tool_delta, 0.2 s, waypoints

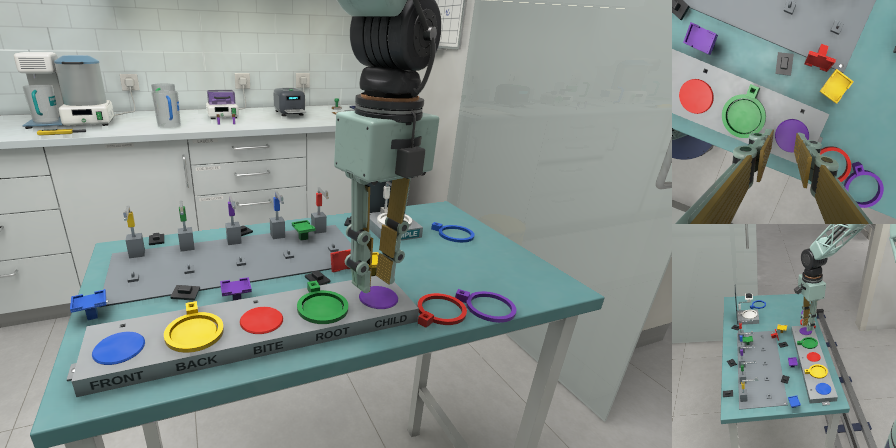R 68 332 567, -2 100 0, 82 2 57, 37. Base. Camera 411, 1 41 91, 100 -2 0

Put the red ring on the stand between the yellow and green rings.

R463531504499499486500 B500500500
